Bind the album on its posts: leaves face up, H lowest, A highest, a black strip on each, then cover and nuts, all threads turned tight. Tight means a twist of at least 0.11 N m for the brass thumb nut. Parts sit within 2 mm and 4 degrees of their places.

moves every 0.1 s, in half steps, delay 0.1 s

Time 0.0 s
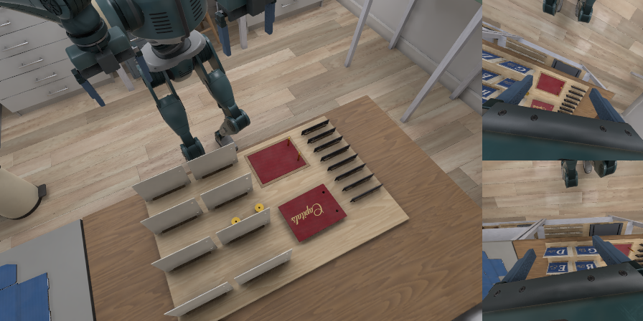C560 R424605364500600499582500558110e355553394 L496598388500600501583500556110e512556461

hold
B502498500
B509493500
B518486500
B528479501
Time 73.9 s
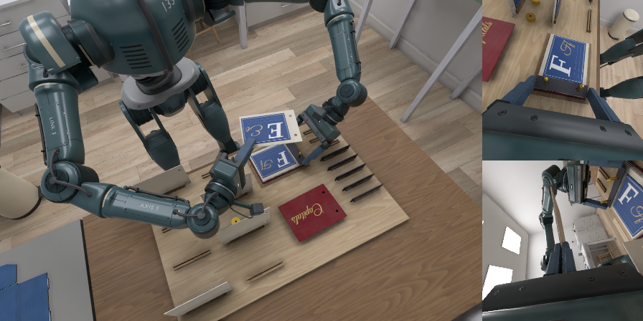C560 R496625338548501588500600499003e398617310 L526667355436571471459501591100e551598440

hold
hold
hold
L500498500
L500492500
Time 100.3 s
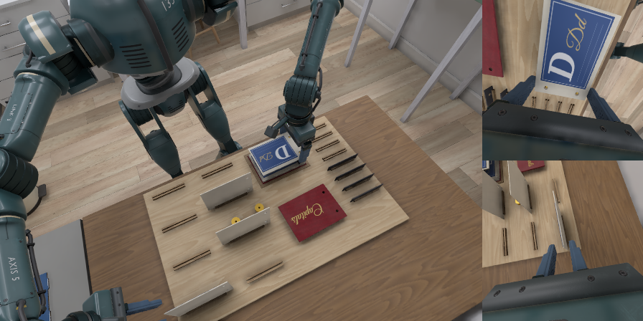C560 R449642249554582519541494409026e382596304 L524661354501600500460500592100e544574420

L500530500
L500522500e504522498
L500510500
hold
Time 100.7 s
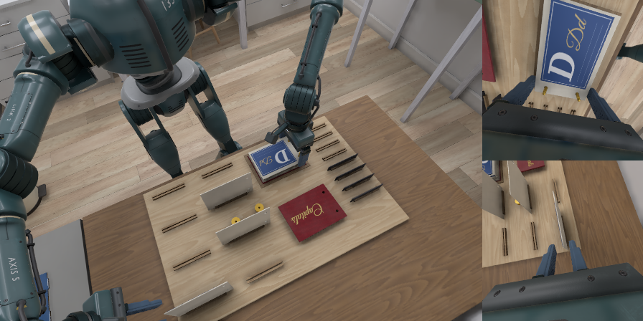C560 R449642249554582519541494409026e382596304 L524666354500600501460499592100e544577418

hold
hold
hold
L500500500
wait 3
L500500500500500500511
hold
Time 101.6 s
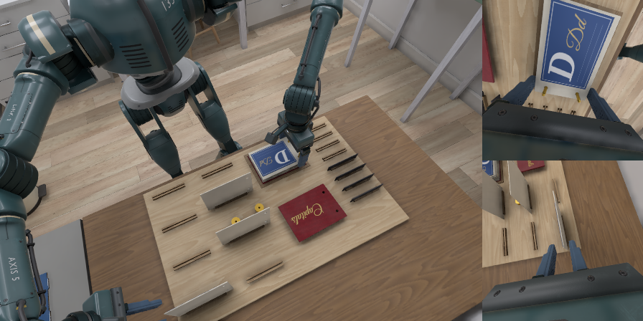C560 R449642250554582519541494409026e382596304 L524667354500600501460499592100e545578419

hold
hold
hold
L500490500
L501476498498502499500
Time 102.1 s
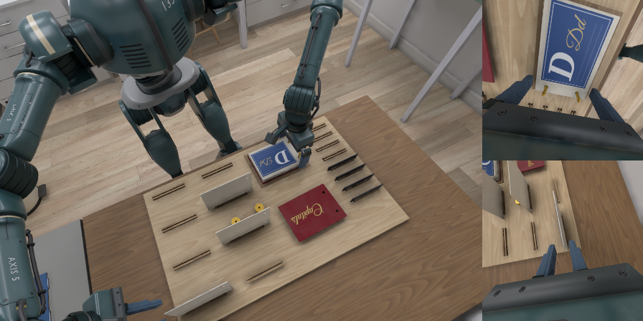C560 R449642250554582519541494409026e382596304 L524667354500600501460499592110e545578419

L511460498497512493500
L524452497495524487500
L543462491491540477500
L557482488490556469500
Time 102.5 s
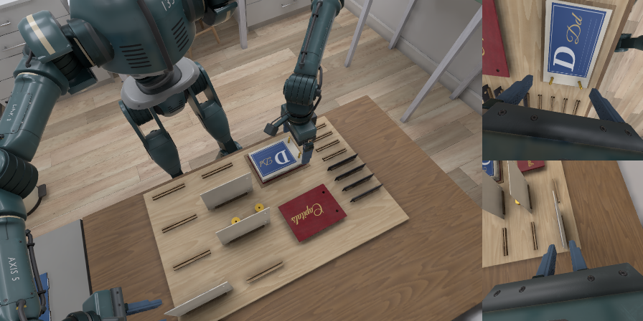C560 R449642250554582519541494409026e382596304 L527658354507600497471505596110e545574421

L566496485487566462500e511508527
L569500484486570461500e517520539
L572500484486572461500e521530551
L572500484486570461500
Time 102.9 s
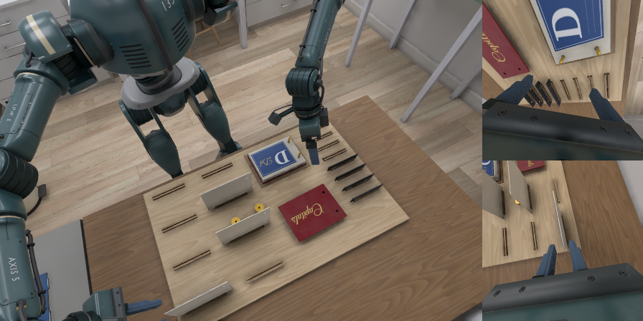C560 R449642250554582519541494409026e382596304 L541657350527594479521515597110e547575427

L569500484486570461500e519536561
L566498485486570461500
L556502490486570461500
L539506493484568463500e507536563
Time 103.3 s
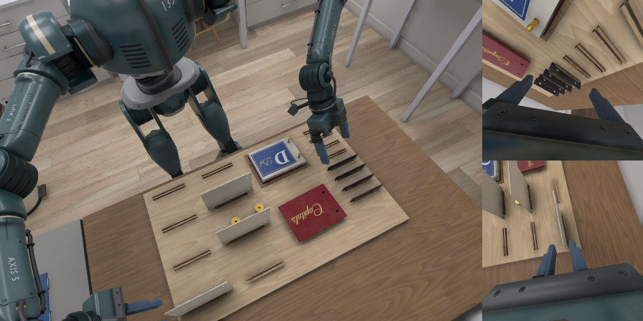C560 R449641250554582519541494409026e382596304 L555657347534582454569512572110e550581439

L519518496487554469500e506538545
L508528498491536477500e503532524
L501526498496520488500
L500520500
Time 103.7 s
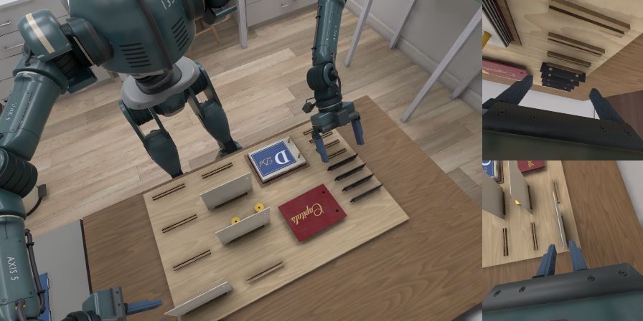C560 R449641250554582519541494409026e382595304 L559661346530571436590500543110e552588448

L501506498498502499500
L500502500
hold
hold
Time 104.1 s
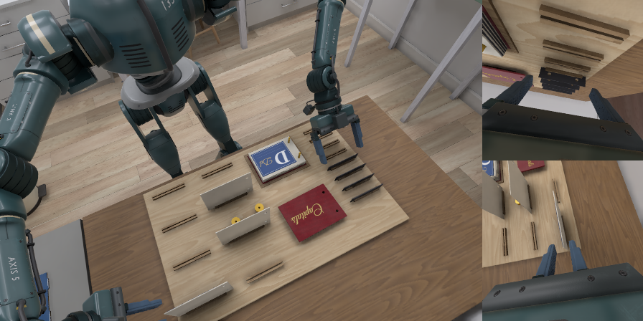C560 R449642250554582519541494409026e382596304 L559663346529570435591500541110e552590449

R503504499 L501504498
R507510500502500501500 L502510497
R516522501503500502500 L504522491
R524532504506500502490 L505530489
R527536504506502502500 L504526491
